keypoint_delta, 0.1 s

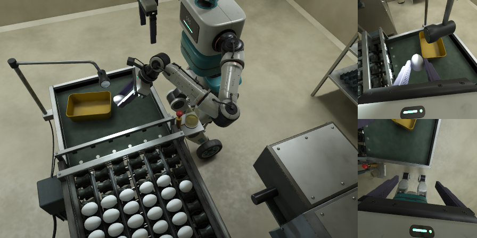R -101 735 981, 0 100 0, -39 0 92, 128. L -197 853 676, -63 77 -7, -15 -3 99, 44. Camera 1047, 4 82 57, 100 -5 0

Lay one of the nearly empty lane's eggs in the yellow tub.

R500501500 L471519539492491499486491508
